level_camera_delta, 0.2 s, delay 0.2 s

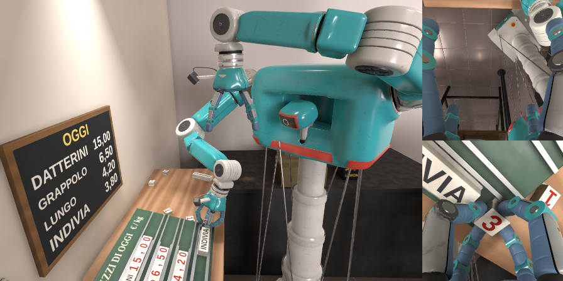R -36 535 720, -35 93 2, 6 0 100, 22, tips 0 -18 122, 17 0 122, 0 17 122, -19 0 122. L 44 142 583, 0 100 0, -68 0 73, 126, tips 0 73 123, 73 0 123, 0 -73 123, -73 0 123. Base. Camera 573, -1 31 95, 100 4 0

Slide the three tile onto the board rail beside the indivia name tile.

R497501475499500489485t500507497i489499495m500489495r511499495 L500500500
